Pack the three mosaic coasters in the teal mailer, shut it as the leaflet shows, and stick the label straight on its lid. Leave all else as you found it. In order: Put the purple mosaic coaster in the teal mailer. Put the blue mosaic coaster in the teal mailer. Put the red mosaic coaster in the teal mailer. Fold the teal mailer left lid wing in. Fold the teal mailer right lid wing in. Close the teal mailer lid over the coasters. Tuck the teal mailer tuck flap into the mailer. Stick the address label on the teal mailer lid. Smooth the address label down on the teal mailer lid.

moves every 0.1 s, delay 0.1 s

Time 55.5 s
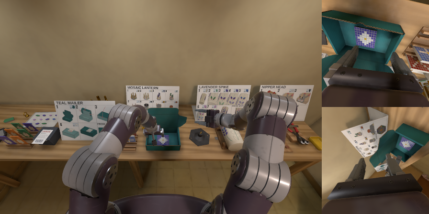C544 R555649385439549562500578438060e573564312 L486690376509595530400509503094e468579318

Re500500500 L452499486513499502500e477489493
L455500483516499503500
L456502483517498503500
L459505486518497504500
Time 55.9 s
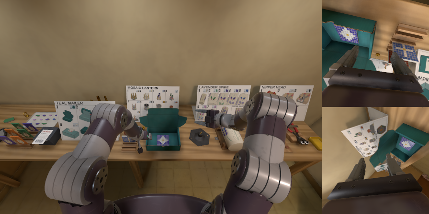C544 R555649385439549562500579438060e573565312 L467690371506587548400506503094e459577314

L463509490518497505500
L469513496518496505500
L473516500518495503500
L475517503518496502500
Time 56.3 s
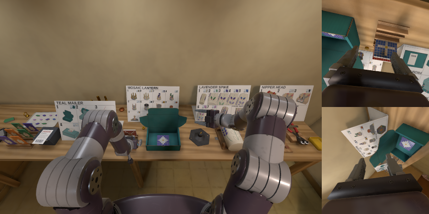C544 R555649385439549562500579438060e573565313 L454695368500572569400501499094e453588316

R499499499 L479516504516497502500
L486510502511498501500
L493504500506499501500
hold
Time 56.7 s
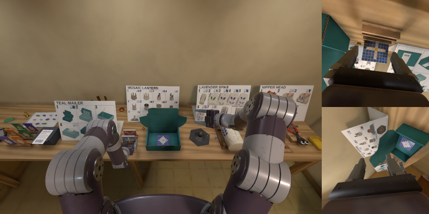C544 R555649385439549562500578438060e573565312 L447701370497558581400500496094e449599317

L499500499
hold
hold
L500502507
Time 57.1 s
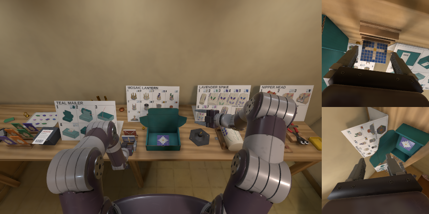C544 R555649385439549562500579438060e573565312 L446701370496557582400500496094e448600317

L501506514
L501507517
L500506516
L500503511
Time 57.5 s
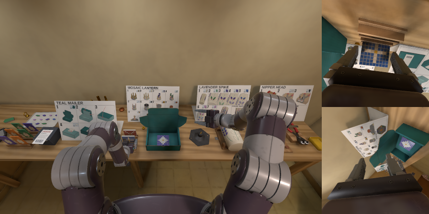C544 R555649385439549562500578438060e573565312 L446704377496557582400500496094e449603320

L500501504500500499489
L500499501
L500498500500500500500
hold
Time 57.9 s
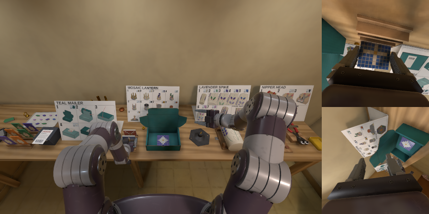C544 R555649385439549562500579438060e573564312 L446704378496557582400500496088e449603320

L500495500
L500484500
L502472501499500500500
L508472502493501499500
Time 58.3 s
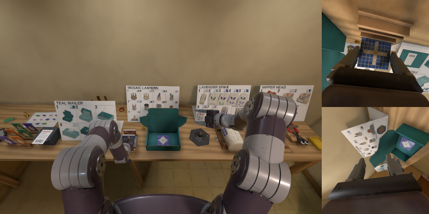C544 R555649385439549562500578438060e573565312 L447698378496558581400500495088e450597319

L514478502487502499500
L517482501483502499500
L520484501481503498500
L522486501480503497500
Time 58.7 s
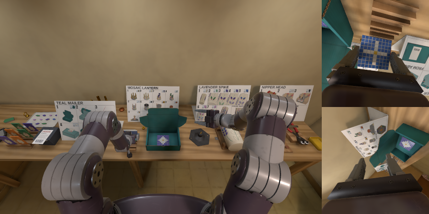C544 R555649385439549562500579438060e573565312 L453691379499575567400500498088e454583317

L525487500480503497500
L534489500480503497500
L545492500481503496500e521495503
Re499502500 L554496500482502496500e525505504
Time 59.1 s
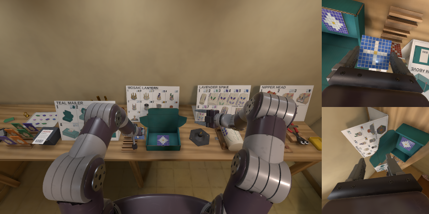C544 R555649385439549562500579438060e573564312 L467686379505590543400504502088e460576317

L559499500484501497500
L559502499489501499500
L557505498493500501500
L556506498496500503500
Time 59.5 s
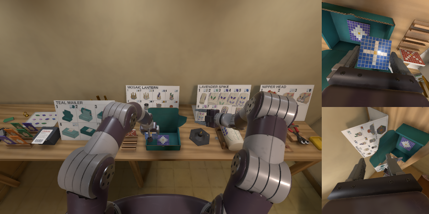C544 R555648385439549562500578438060e572564312 L490687380504596527400504501088e473580319

L551506498497499504500
L532504498499499503500
hold
L500499499
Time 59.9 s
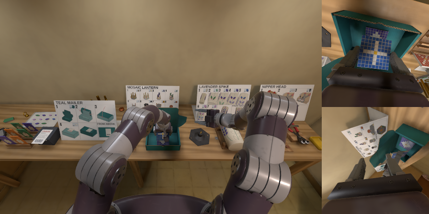C544 R554648385439549562500578438060e572564312 L504689380499597525400500500088e482586320

hold
hold
hold
R482499506 L500520500499500500500
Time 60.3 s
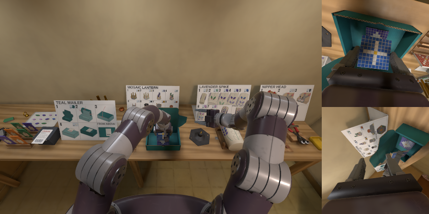C544 R555648385439549562500579438060e572564312 L504689380500597525400500500088e482586320

R463498513 L499539501498500500500
R455498517 L498542503498500500500
R455498516 L498533505498500500500
R458500515 L499524504498500500500
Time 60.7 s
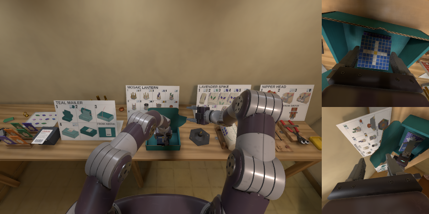C544 R538648392439549562500578438060e563564315 L504704381499598521400499500088e484599324

R463502514 L500518503497500499500
R471505514 L500514503497500499500
R479507512 L500513502497500499506
R490505508 L500510500
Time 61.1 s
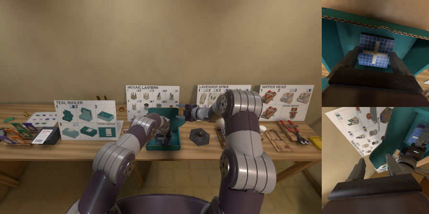C544 R526650398439549562500578438060e556567320 L504710383499599516400499500088e484607328

R497502502
hold
hold
R499498499
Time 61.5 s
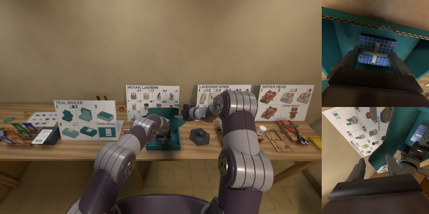C544 R525651399439549562500578438060e555568320 L504711383499599515400499500088e484607328

R499499500500499500500
hold
hold
hold
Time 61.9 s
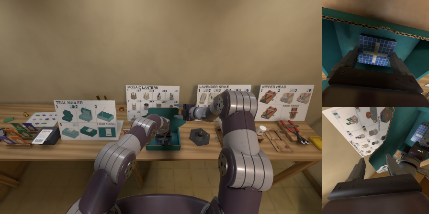C544 R525651399438549562500578438060e555568320 L504711383499599515400499499088e484607328

hold
hold
R498499498
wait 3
L499500500501500499510
hold
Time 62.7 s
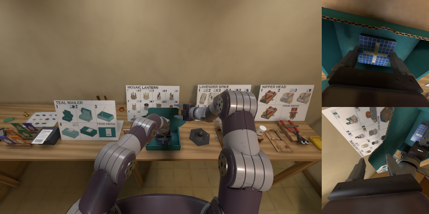C544 R525651399438549562500578438060e555568320 L504711383499599515400499499088e484607328

L499500500
L499499499500500500500
R496501502 L499488497501501499500
R490506507 L498468493503501495500
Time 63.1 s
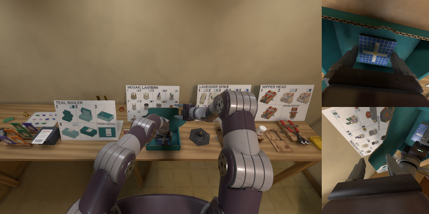C544 R525651399438549562500578438060e555568320 L504711383500599515400500500094e483606327

R489507505503500500492 L494454490504501493500
R493504497508500500500 L487452489505501495500
R497501489512500500490 L476461489506501497500
R500500486515501500500 L463475490506500499500
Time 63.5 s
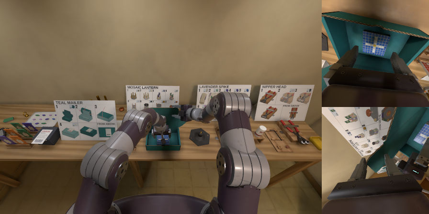C544 R522653400438544565500583444042e554571322 L501694379508597523400508502094e477586321

R499503485516500500492 L452487492506499501500
R499505486516500500500 L448494494506499502500
R499509485515500500492 L449498497508499502500
R499512486515500499500 L453500500512499502500
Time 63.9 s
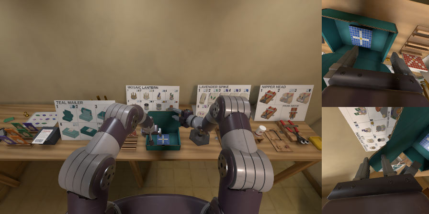C544 R522652395438526574499594467029e555576323 L482689377508594532400508502094e466579318

R499515488514500499492 L459501502514499502500
R499517491511500499500 L467501504513499502500
R499514494510500499494 L470502505512499502500
R499510494509500500500 L476503503511499502500
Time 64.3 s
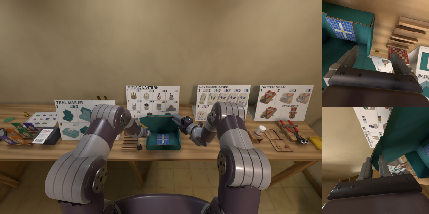C544 R522656390439510578500599487017e555586326 L467689378506587549400506502094e459579317

R499507494507500500500 L480503502509498502500
R499507495506500500500 L483503502508498503500
R499507496507500500500 L484503502508498503500
R499507496507500500497 L485505502508498502500
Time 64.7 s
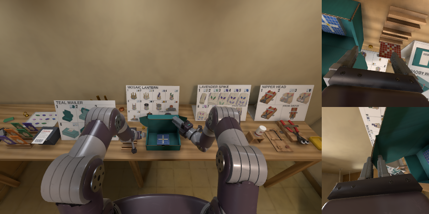C544 R522659388439501579500600498017e556593328 L459691379503580560400502501094e456582317

R499509496510500500500 L482509504511497502500
R499511497514500500500 L478514505515497502500
R499514497516500500500 L476517506517497502500
R499514498516500500500 L478517505516497501500
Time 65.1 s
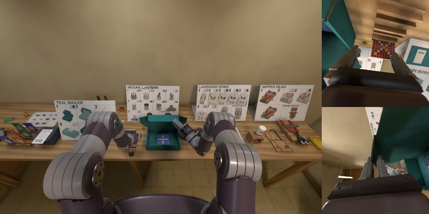C544 R522663387439488578500599515015e556605330 L451696382499568573400500498094e452593319

R499510498510500500500 L486511502511498501500
R499504498504500500497 L493505500506499500500
R499500498501500500497 L498501499503499500500
hold
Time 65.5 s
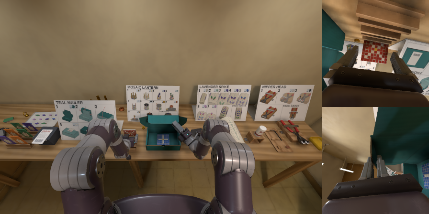C544 R522666386439478576500596528012e556611330 L446700383497558582400501496094e449600319

hold
hold
hold
hold
R499493503492500500516 L500502506
